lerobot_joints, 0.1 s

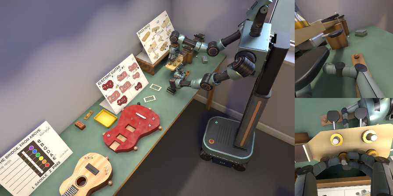R joints 44 -14 66 -11 -110 -66, 614 -122 143, 0 0 -100, 31 95 0, 16, tips 0 -18 128, 12 14 130, -12 15 130. L joints 33 -12 33 71 -78 -44, 527 -116 53, -5 -98 -21, -92 13 -37, 55, tips 0 -28 107, 12 -100 132, -12 -100 131. Torso joints 755. Base. Camera 140 1462 1497, 29 -60 -74, -93 -37 -6
{"right_j1.pos": 43.6, "right_j2.pos": -14.1, "right_j3.pos": 65.8, "right_j4.pos": -11.0, "right_j5.pos": -109.8, "right_j6.pos": -65.9, "right_grip.pos": 12, "right_thumb_x.pos": 0.0, "right_thumb_y.pos": -17.8, "right_thumb_z.pos": 128.4, "right_index_x.pos": 11.5, "right_index_y.pos": 14.5, "right_index_z.pos": 129.8, "right_middle_x.pos": -11.5, "right_middle_y.pos": 15.3, "right_middle_z.pos": 130.1, "left_j1.pos": 32.8, "left_j2.pos": -12.0, "left_j3.pos": 32.6, "left_j4.pos": 71.0, "left_j5.pos": -78.0, "left_j6.pos": -44.1, "left_grip.pos": 43, "left_thumb_x.pos": 0.0, "left_thumb_y.pos": -27.9, "left_thumb_z.pos": 107.4, "left_index_x.pos": 11.5, "left_index_y.pos": -99.6, "left_index_z.pos": 132.0, "left_middle_x.pos": -11.5, "left_middle_y.pos": -100.0, "left_middle_z.pos": 131.3, "t1.pos": 755.4, "forward.pos": 0.0, "left.pos": 0.0, "turn_left.pos": 0.0}

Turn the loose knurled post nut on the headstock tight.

{"right_j1.pos": 43.1, "right_j2.pos": -14.2, "right_j3.pos": 66.6, "right_j4.pos": -11.1, "right_j5.pos": -109.7, "right_j6.pos": -41.0, "right_grip.pos": 1, "right_thumb_x.pos": 0.0, "right_thumb_y.pos": -9.5, "right_thumb_z.pos": 123.8, "right_index_x.pos": 11.5, "right_index_y.pos": 7.9, "right_index_z.pos": 126.3, "right_middle_x.pos": -11.5, "right_middle_y.pos": 7.8, "right_middle_z.pos": 126.5, "left_j1.pos": 32.4, "left_j2.pos": -12.0, "left_j3.pos": 33.6, "left_j4.pos": 70.9, "left_j5.pos": -78.0, "left_j6.pos": -44.7, "left_grip.pos": 45, "left_thumb_x.pos": 0.0, "left_thumb_y.pos": -28.0, "left_thumb_z.pos": 107.3, "left_index_x.pos": 11.5, "left_index_y.pos": -105.3, "left_index_z.pos": 126.1, "left_middle_x.pos": -11.5, "left_middle_y.pos": -100.2, "left_middle_z.pos": 131.1, "t1.pos": 755.6, "forward.pos": 0.0, "left.pos": 0.2, "turn_left.pos": 0.0}
